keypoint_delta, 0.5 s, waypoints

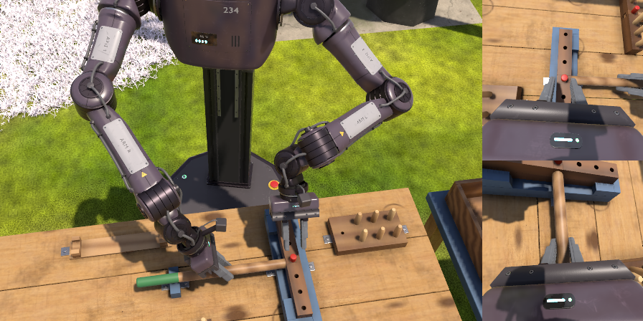R -18 1208 567, 57 81 -13, 14 -26 -96, 23. L 145 1151 611, 7 80 -60, -99 0 -12, 30. Camera 1250, 1 80 60, 100 -1 0

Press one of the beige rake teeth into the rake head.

R502500501503493478496505521 L638492608503501499503501501
